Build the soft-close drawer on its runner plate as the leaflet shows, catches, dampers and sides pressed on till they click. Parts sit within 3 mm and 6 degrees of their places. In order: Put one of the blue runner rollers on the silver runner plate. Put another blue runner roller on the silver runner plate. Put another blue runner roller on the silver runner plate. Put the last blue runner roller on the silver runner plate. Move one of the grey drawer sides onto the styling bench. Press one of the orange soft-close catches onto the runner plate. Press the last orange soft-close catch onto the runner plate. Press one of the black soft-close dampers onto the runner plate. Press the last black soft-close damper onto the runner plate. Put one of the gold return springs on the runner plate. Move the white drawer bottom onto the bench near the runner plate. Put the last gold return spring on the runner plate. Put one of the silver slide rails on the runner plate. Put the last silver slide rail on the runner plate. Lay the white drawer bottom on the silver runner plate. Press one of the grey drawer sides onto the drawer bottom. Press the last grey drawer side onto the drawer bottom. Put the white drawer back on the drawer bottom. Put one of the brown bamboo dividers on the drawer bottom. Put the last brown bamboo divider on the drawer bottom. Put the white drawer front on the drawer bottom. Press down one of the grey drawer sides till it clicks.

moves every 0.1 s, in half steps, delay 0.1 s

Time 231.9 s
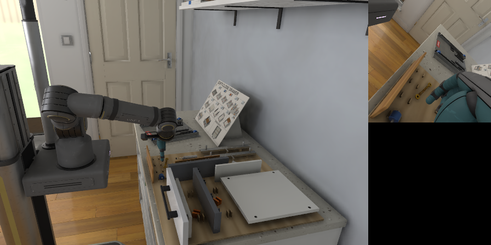C522 R479626476500600499484501599026t513513604i513566605m505537563e416558425

R496584519
R497556508
hold
R500512500
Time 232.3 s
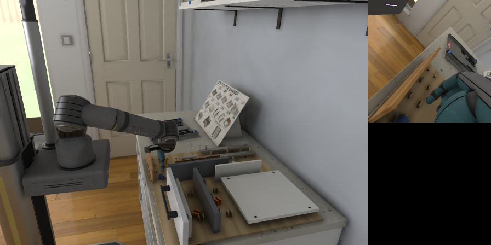C522 R478639481500600500477500597026t513513604i513566605m505537563e422563424

hold
hold
hold
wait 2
R500516498500494500500
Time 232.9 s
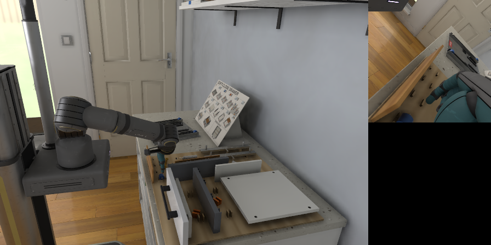C522 R478641481500600500477500597026t513513604i513566605m505537563e422564424

R500530496500490500500
R499544494500488500500
R499546494500490502500
R500542496
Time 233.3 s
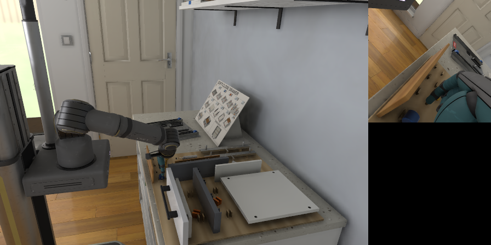C522 R478645480500600500473500596026t513513604i513566605m505537563e424566424

R500534498
R500522500
hold
hold
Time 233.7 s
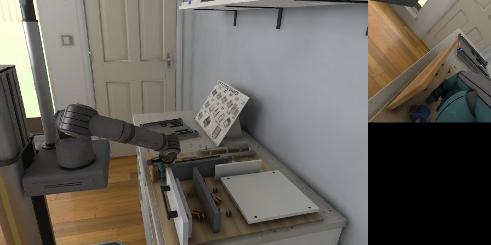C522 R477651480499600500471499596026t513513604i513566605m505537563e426569423

hold
R500500500
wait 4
R500500498
hold
hold
hold
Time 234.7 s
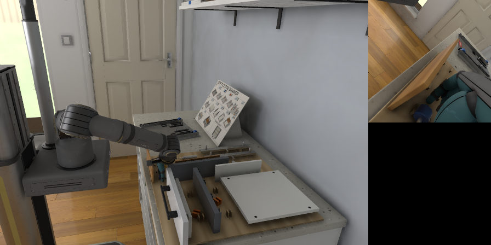C522 R477651480500600500471500596026t513513604i513566605m505537563e426569423

Rt500503500i500497500
Rt500506500i500495500
hold
Rt500505500i500495500
Rt500504500i500496500
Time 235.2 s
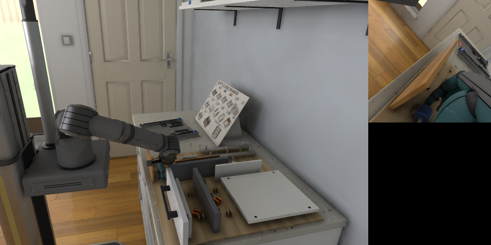C522 R477651480499600500471500596019t513518604i513562605m505537563e426569423

Rt500504500i500496500
Ri500496500
Rt499500500i500499500
Rt500504499i500495499m500500499
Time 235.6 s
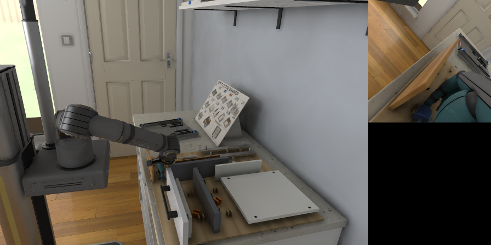C522 R477651480499600500471500596015t513520605i513559605m505537563e426569423

Rt500509498i501490498m500500497
R500498500t501512497i501488497
R500484502m500500497
R500468502t501513497i501488497m500500497
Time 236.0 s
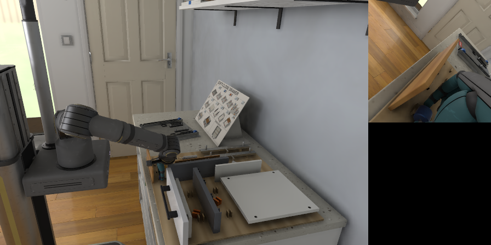C522 R477651480499600500471500596013t513521604i513557605m505537560e426569423

R500448502i502488497
R500440500m500500497
R500450500
hold
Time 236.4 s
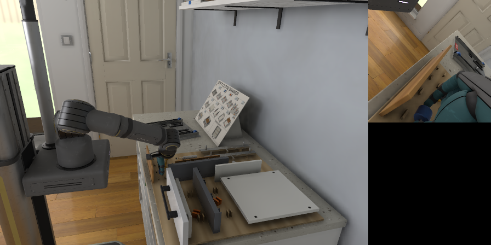C522 R477643480500600500471500596013t513522604i513557605m505537557e424566424

Rm500500498
hold
hold
Rm500501498
R500496502
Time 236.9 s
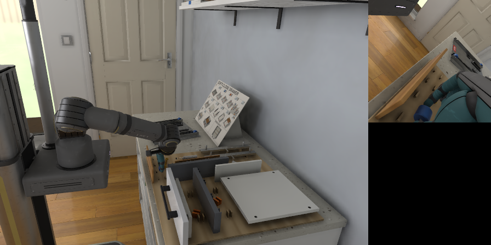C522 R477641480499600500471500596013t513522604i513557605m505537554e423564424

R496478517
R490460535
R478454573500498500500
R466462608500496500500
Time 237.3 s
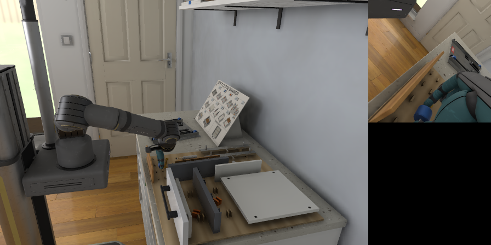C522 R476638483500600500471500596013t513522604i513557605m505538553e423563425

R457476638e531472539
R451486654500496500500e544476547
R450494661500496500500
R448496665500494500500
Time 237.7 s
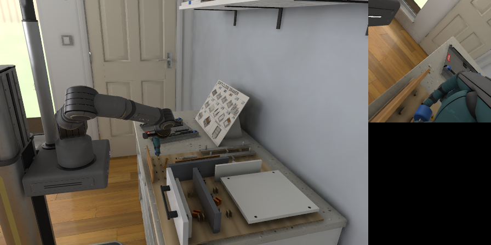C522 R470634503500600499469500595013t513522604i513557605m505538553e426558430

R448498665502494500500
R446500665502492500500
R446500665
R446500667502494500500
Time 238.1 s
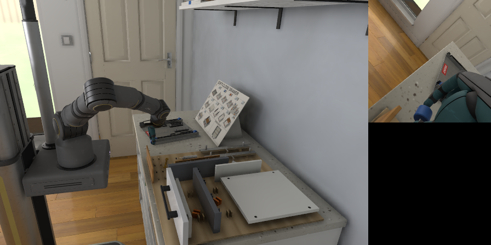C522 R462634528500600499466501594013t513522604i513557605m505538553e436555442

R446498667502494500500
R446498667502492500500
R446498665502492500500
R446498667502492498500
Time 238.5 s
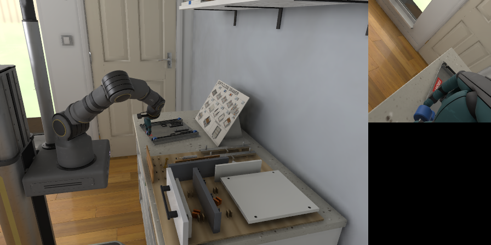C522 R454633554499600499462501593013t513522604i513557605m505538553e445553461

R446500667502494498500t502512497
R446500667502494498500
R446500667502494500500
R448500665
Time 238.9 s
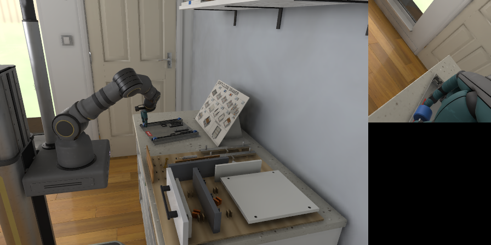C522 R446634580500600499459501591013t513522604i513557605m505538553e448555483

R448504663502496500500
R449512659502496498500
R454528642502496498500
R461546619
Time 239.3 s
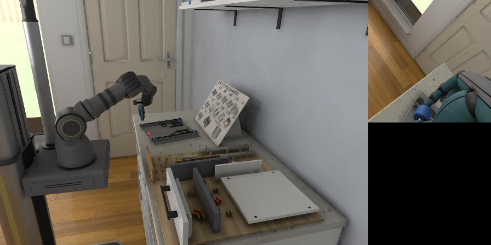C522 R438634605499600499456500590013t513522604i513557605m505538553e445563506

R475560581
R485564548
R494548521
hold
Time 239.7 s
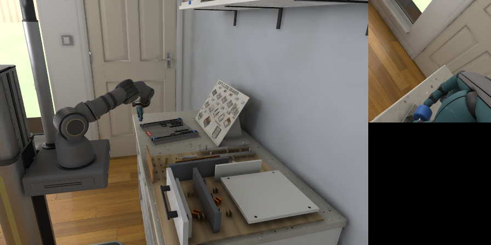C522 R434643618500600499455500589013t513522604i513557605m505538553e439574520

R500512502
hold
hold
hold
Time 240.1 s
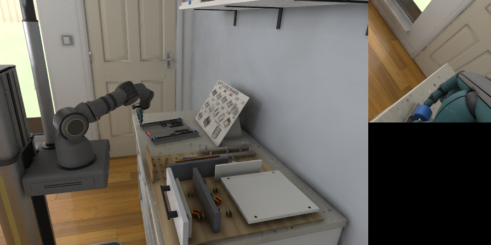C522 R434645619500600500456500590013t513522604i513557605m505538553e439576522

R502498498
R506500499
R510502501
R514504500
R514504500
R516502500500502500500
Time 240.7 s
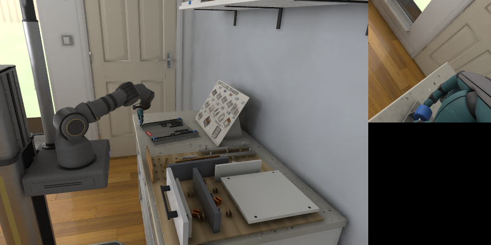C522 R435646619500600500455500590013t513522604i513557605m505538553e439577522

R514502502
R512506501
R506508501
R504512500
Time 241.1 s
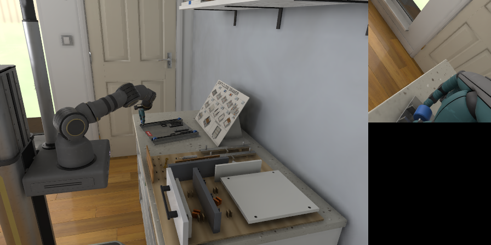C522 R437647619500600500456500590013t513522604i513557605m505538553e439578522

R502512500
R502512498
R502512498
R500512498
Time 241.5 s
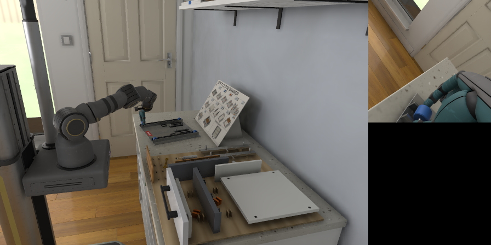C522 R437649619500600500456500590013t513522604i513557605m505538553e439580523

R500512498
R500512498
R502512498
hold
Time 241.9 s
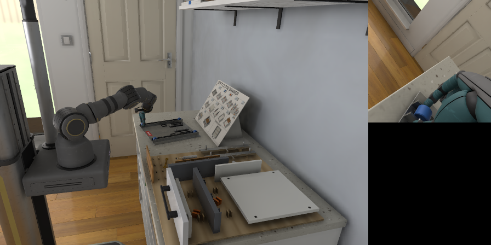C522 R437651619500600500456500590013t513522604i513557605m505538553e439581523

hold
hold
Rt501510498i501490498
Rt500504499i500496499
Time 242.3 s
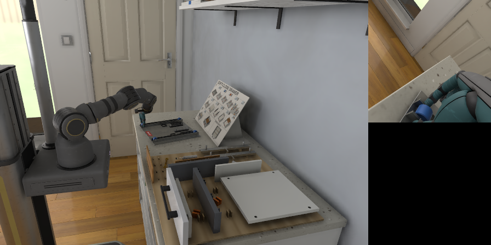C522 R437652619500600500456500590013t514522604i513557605m505538553e439581523

Rt500499500i500501500
R500502498t500499500i500501500
Rt500498500i500502500
Rt500498500i500502500
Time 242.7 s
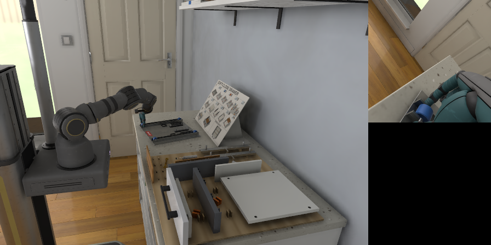C522 R437652619500600500456500590016t513520604i513559605m505538553e439582523

Rt500496500i500504500
Ri500503500
Rm500499504
Rm500498506
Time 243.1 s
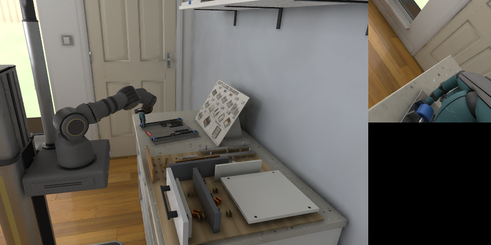C522 R437652619500600500456500590021t513517604i513562605m505538553e439582523

Rm500499506
R502486500t499500500m500500505
R502472498m500500504
R500454498m500500503
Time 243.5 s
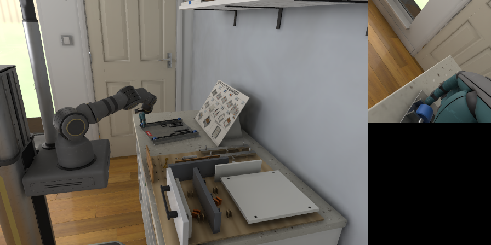C522 R437651619500600500456500590021t513516604i513563605m505536560e439581523

R500446498
R500454498
R500470498
hold
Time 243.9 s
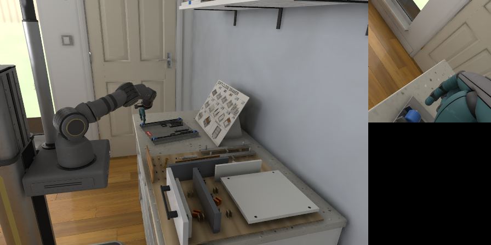C522 R437644619500600500456500590021t512516604i513563605m505536562e439578522

hold
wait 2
Rt500499500i500501500m500500501
Rt500494501i500507501m500500507
Rt500485501i502515501m499510527
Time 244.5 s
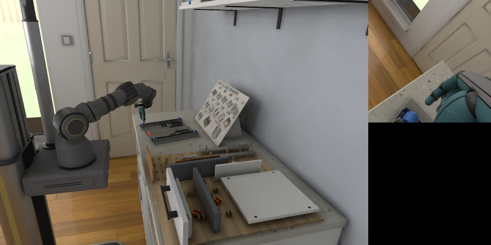C522 R437643619500600500456500590021t512516604i513563605m505536563e439577522

Rt500479500i504522499m498535540
Rt500479498i505517499m499546535
Ri503512498m499542518
Ri502506499m500526504
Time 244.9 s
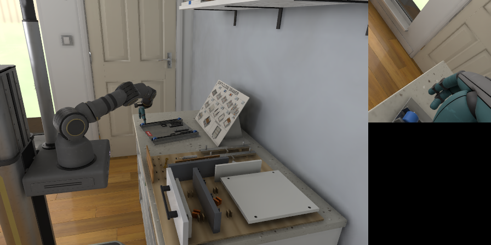C522 R437643619500600500456500590071t512494605i517585605m503570604e439577522

Rm500513500
hold
hold
hold
hold
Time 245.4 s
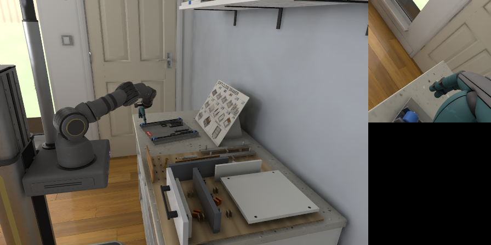C522 R437643619500600500456500590081t512490603i518589604m503589605e439577522

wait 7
R502494498t500502501i500498501
R504470496t500510501i500491501m500494500
R507440487t500515501i500486501m500489500e508472481
R520418460502508500500t500511501i500487501m500489500
R534410428502514500500t501509501i500490500m500489500
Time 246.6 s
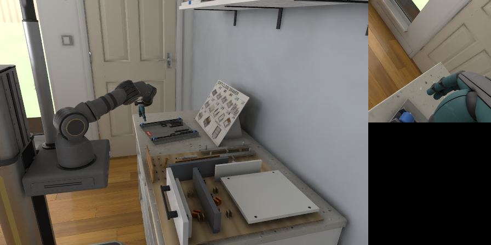C522 R438638618500600500456500590069t512499604i518578606m503582606e439575521

R550428392500524500500t501504499i500489500m500488500
R559450365500528500500i500490500m500488500
R566474350498534500500t500504499i500490500m500488500
R571490341498538502500t500509500i500495500m500490500
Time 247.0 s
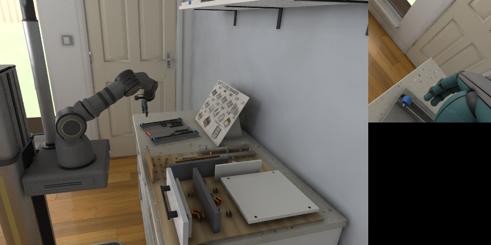C522 R445628603501600501467499595049t513506605i518566606m504568606e443561507

R571498339498540502500t500511500i500495500m500494500
R573500339498544502500t500510500m500496500
R573500339498546502500t500501499i500495499m500498499
R573500339498548500500t500501500i500499500m500499500
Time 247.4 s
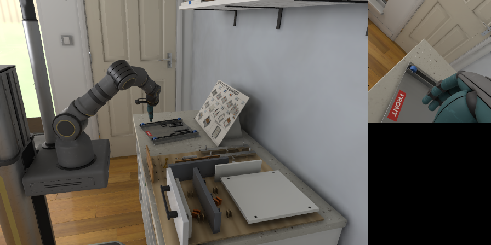C522 R456627579500600501488499599032t513516605i518560606m504560606e443549486

R573502339498550500500t500501500i500499500m500499500
R571502339498552500500t500507499i500497499m500498499
R573502339498554502500t500502500i500501500m499500500
R573500339498554502500t500502500i500501500m500501500
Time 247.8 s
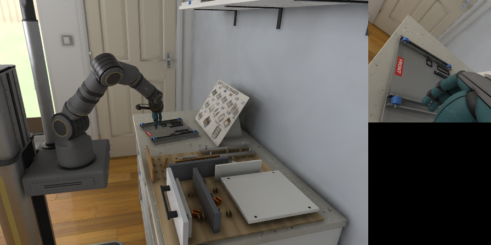C522 R467627554501600501515499599027t513519604i518557605m504559605e435541469

R573500341500556500500
R571500341500556500500
R571500341498556500500
R571500341498556500500
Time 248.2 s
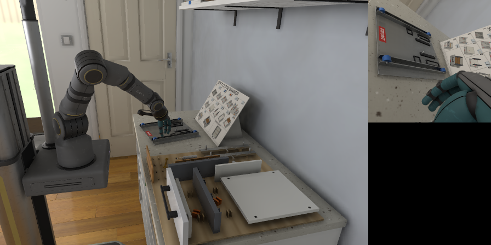C522 R478627530500600501543499590028t513519604i518559605m504560605e426538458

R571500341498554500500
R573500341500554500500
R573500341500552500500
R573500343500552500500
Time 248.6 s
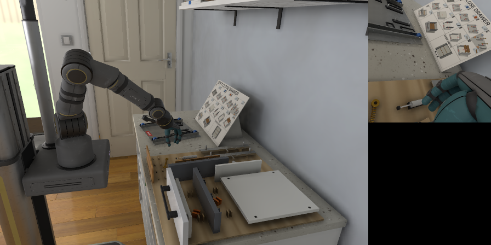C522 R489627506500600501567499574028t513519604i518559605m504560605e418536451

R571500341498550500500
R571498341498548500500
R571498341498546500500
R573500343498544500500
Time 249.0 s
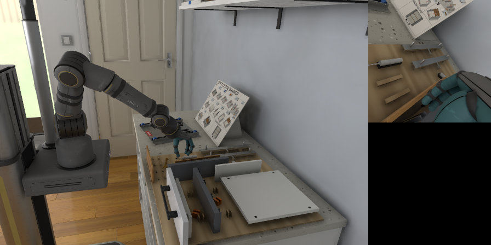C522 R500627481500600501584500554028t513519604i518559605m504560605e416537447

R571500343498540500500
R569502347498536498500
R565504358498530498500
R558510373500526498500
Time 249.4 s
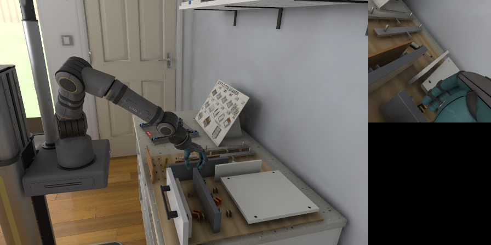C522 R511627457500600500594500535028t513519604i518559605m504560605e419541443

R545518400500518500500
R534524426500514500500
R519522456
R511514477
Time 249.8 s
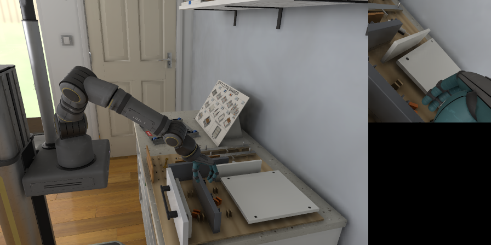C522 R518630442500600501597500525028t513519604i518559605m504560605e423547438

hold
hold
hold
hold
R498514500498500500500
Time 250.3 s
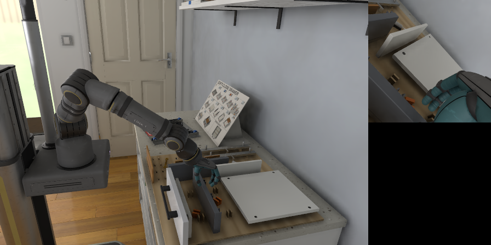C522 R519631440500600500597500524028t513519604i518559605m504560605e424549437

R498530500498502500500
R496544500
R498546500
R498542500
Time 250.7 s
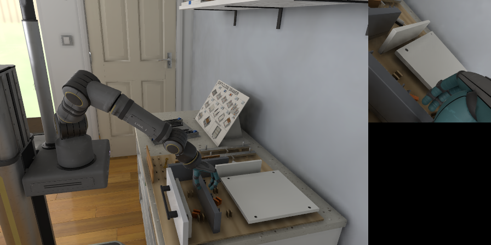C522 R519635440500600500597500523028t513519604i518559605m504560605e425549437

R500536500
hold
R500512500
hold
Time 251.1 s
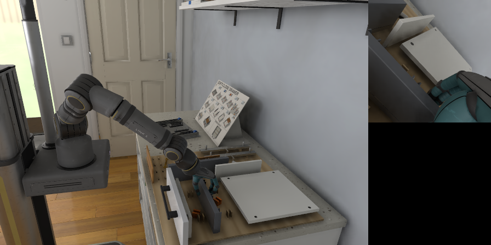C522 R518640440500600500597500523028t513519604i518559605m504560605e427552436

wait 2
Rt500503500i500497500m500497500
Rt500505500i500495500m500495500
Ri500495500
Rt499505500i500495500m500495500
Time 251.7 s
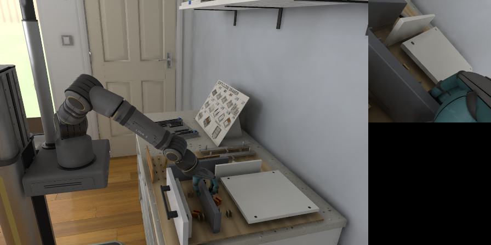C522 R518641440500600500597500523024t513521604i518557605m504558605e427552436

Rt499504500i500495500m500495500
Rt500504500i500494500m500495500
Rt500504500i500499500m500495500
Rt500503499i500497499m500499499
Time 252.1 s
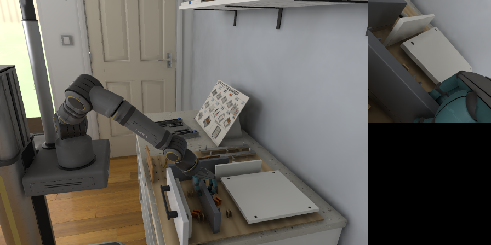C522 R518641440500600500597500523014t513526605i518552606m504552605e427552436

Rt501510497i499493498m500498499
Rt502516494i499489496m500496497
R500498500t502517494i499488496m500494498
R500484500t502517494i499487495m500493497
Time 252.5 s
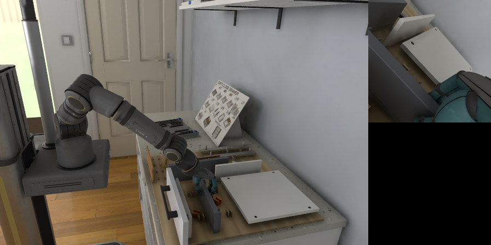C522 R518641440500600500597500523012t513527604i518551606m503552605e427552436

R500468500
R500446502
R500438502t501517494e479476510
R500446502e483482508
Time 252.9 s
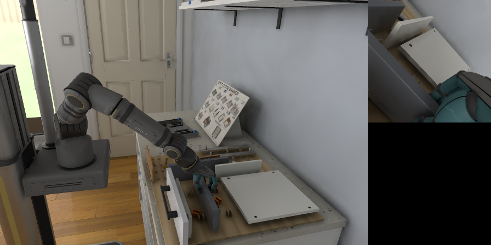C522 R518637440500600500597500523011t513527604i517551605m503551605e426551437

R500466500
hold
R500492500500502500500
hold
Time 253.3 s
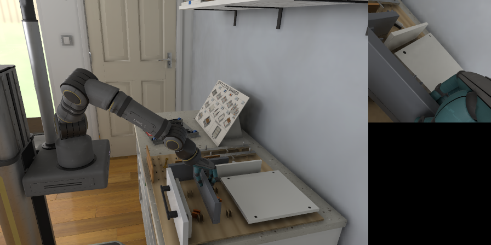C522 R518631440500600500597500523011t512527604i517551605m503551605e424548438

hold
hold
R500470502
R499442506500498500500
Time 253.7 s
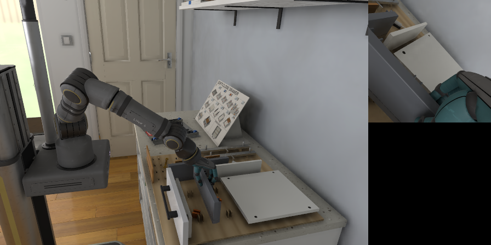C522 R518631440500600500598500522011t512527604i517551605m503551605e424548438

R493412527500490500500
R484402554500482500500
R476414587500470500500
R468434610500462500500
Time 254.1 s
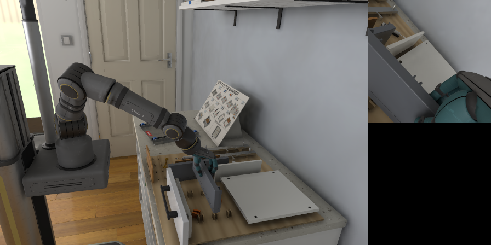C522 R517620443500600500597500526011t512527604i517551605m503551605e420544441

R464460627500454502500
R461478635500448502500
R459490639502444502500
R459494639502440502500
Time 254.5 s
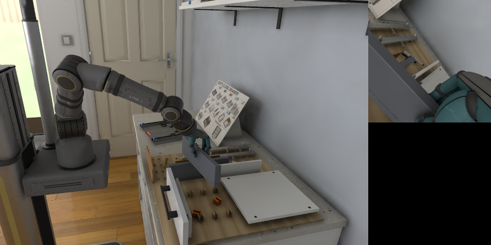C522 R512612461500600499589500546011t512527604i517551605m503551605e416540444

R461496635502438502500e515512490
R463498633502438502500e525516491
R462498629502438502500e533520492
R464498627502440502500e540520500
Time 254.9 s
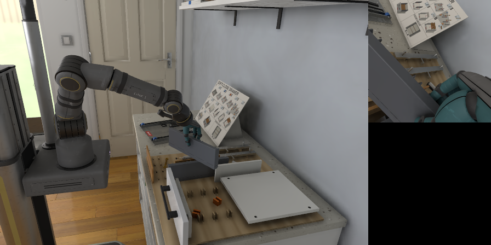C522 R506612482500600500570500572011t512527604i517551605m503551605e418540444

R464498627502440502500e547522505
R464498627500438500500e552524512
R462498627500438500500
R462496629502438500500
